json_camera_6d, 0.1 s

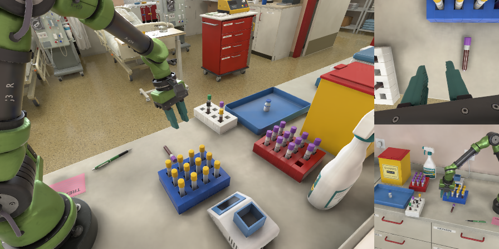R -24 -11 619, 28 80 53, -73 53 -43, 32. Camera 477, -5 -79 -61
{"arm": {"position": [-0.024, -0.011, 0.619], "rotation": [0.627, 0.265, -0.733, -0.728, 0.534, -0.429], "gripper": 0.032}}

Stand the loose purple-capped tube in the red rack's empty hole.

{"arm": {"position": [-0.030, 0.015, 0.607], "rotation": [0.609, 0.408, -0.680, -0.775, 0.487, -0.402], "gripper": 0.032}}
